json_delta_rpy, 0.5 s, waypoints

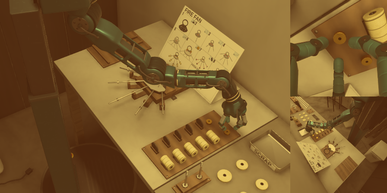R 609 -272 68, 0 0 -100, -75 66 0, 37, tips 0 -27 153, 23 13 153, -23 13 152. Base. Camera -40 -1200 1324, 20 67 -71, 96 -27 1

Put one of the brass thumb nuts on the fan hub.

{"arm": {"position": {"x": -1.4, "y": -0.7, "z": -44.5}, "rotation": {"roll": -0.5, "pitch": 0.0, "yaw": 0.0}, "thumb": {"thumb_x": 0.0, "thumb_y": 0.2, "thumb_z": 0.5}, "index": {"index_x": 0.4, "index_y": 0.0, "index_z": 0.1}, "middle": {"middle_x": -0.2, "middle_y": 0.4, "middle_z": 0.1}}}
